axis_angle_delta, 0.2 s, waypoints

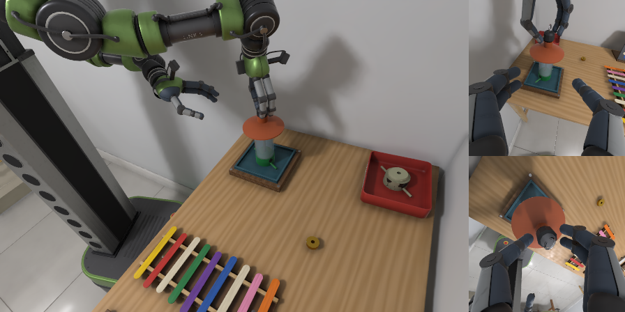R 675 47 212, 12 -21 -97, 49 -84 24, 42, tips 0 -30 145, 12 28 146, -12 28 146. L 511 64 207, 91 -10 -41, -11 -99 1, 82, tips 0 50 145, 12 -49 147, -12 -49 146. Base. Camera 789 -534 606, -25 69 -68, 97 23 -13

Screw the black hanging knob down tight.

right position: -0.1 0.0 0.0; rotation: 0.01 0.01 1.00 37.5; gripper: 4.2; thumb: 0.0 -0.1 0.0; index: 0.0 0.0 0.0; middle: 0.0 0.0 0.0
left position: 0.0 0.0 0.0; gripper: 8.2; thumb: 0.0 0.0 0.0; index: 0.0 0.0 0.0; middle: 0.0 0.0 0.0
